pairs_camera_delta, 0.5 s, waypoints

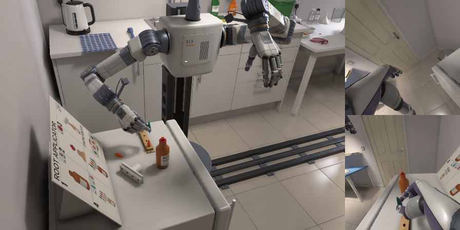R -101 53 1127, 72 52 45, 25 41 -88, 2, tips 16 34 124, 16 58 125, 7 45 63, -10 43 56, -22 42 51. L 280 -131 921, -3 82 57, -35 -55 76, 96, tips 15 12 123, 21 -106 124, 4 -106 125, -13 -107 122, -28 -104 102. Base. Camera 1638, 3 -82 -57

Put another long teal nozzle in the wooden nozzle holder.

R: position x=-15 y=+31 z=+41 rotation rx=+10.2 ry=+9.0 rz=+2.9 grip=-2 thumb thumb_x=+2 thumb_y=+12 thumb_z=-3 index index_x=+2 index_y=-11 index_z=-4 middle middle_x=+0 middle_y=+0 middle_z=+0 ring ring_x=+0 ring_y=-1 ring_z=+0 little little_x=+1 little_y=-1 little_z=+0 | L: position x=+0 y=+0 z=+0
